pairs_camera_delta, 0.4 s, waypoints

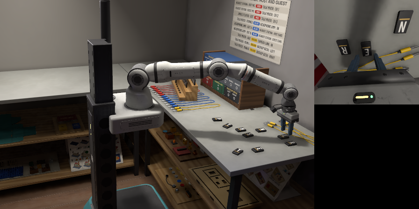R 681 138 1728, 10 90 42, -33 -37 87, 44. Base. Camera 796, 3 -93 -38

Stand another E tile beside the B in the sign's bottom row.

position x=-3 y=+25 z=+12 rotation rx=+0.0 ry=-1.4 rz=-0.5 | base forward=+0 left=+0 turn_left=+0.0
